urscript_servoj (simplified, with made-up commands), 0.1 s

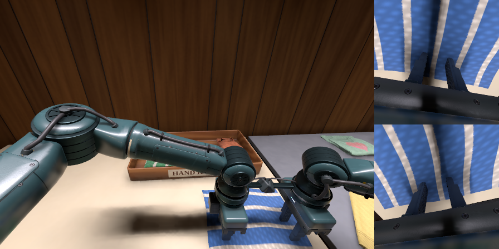R joints 85 76 -91 133 -95 87 -29, 323 -286 793, 0 -1 -100, 100 -7 0, 36. L joints 100 -6 -104 93 99 -74 3, 335 -117 793, 0 -1 -100, -100 7 0, 34. Torso joints 256. Base. Camera 119 -5 1212, 88 -6 -47, -7 -100 0
right: servoj([1.4776, 1.3247, -1.5873, 2.3182, -1.6646, 1.5153, -0.5004])
right: rq_move(172)
left: servoj([1.7380, -0.1122, -1.8132, 1.6229, 1.7312, -1.2953, 0.0552])
left: rq_move(175)
set_torso([0.256])
set_base([0.000, 0.000, 0.0000])

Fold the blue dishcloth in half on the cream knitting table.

right: servoj([1.4715, 1.3221, -1.5920, 2.3136, -1.6727, 1.5083, -0.5016])
right: rq_move(196)
left: servoj([1.7328, -0.1136, -1.8185, 1.6187, 1.7268, -1.2913, 0.0529])
left: rq_move(198)
set_torso([0.255])
